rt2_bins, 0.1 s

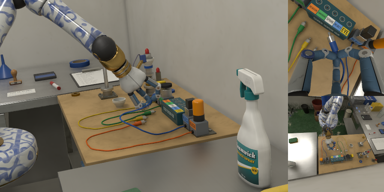R 611 68 91, 55 18 -81, 21 -98 -8, 0, tips 0 -7 130, 11 5 132, -3 3 130. Base. Camera 353 -1364 535, 16 95 -28, 98 -19 -9

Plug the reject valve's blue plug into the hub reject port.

0 131 129 131 112 116 147 241 128 128 128 128 128 128 128 128 128 128 128 128
